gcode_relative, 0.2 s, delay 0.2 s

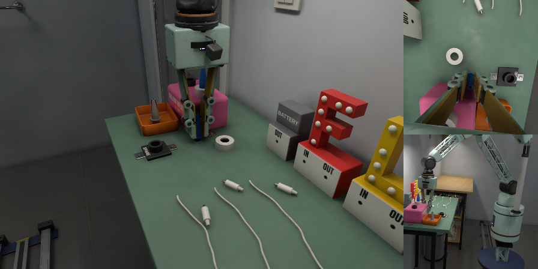R 707 461 43, 0 0 -100, -100 9 0, 19. Camera 469 -69 369, 36 78 -51, 90 -43 -1

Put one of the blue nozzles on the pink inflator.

G91 G1 X-0.7 Y-5.5 Z22.9 A0.0 B0.0 C0.0 S10.4
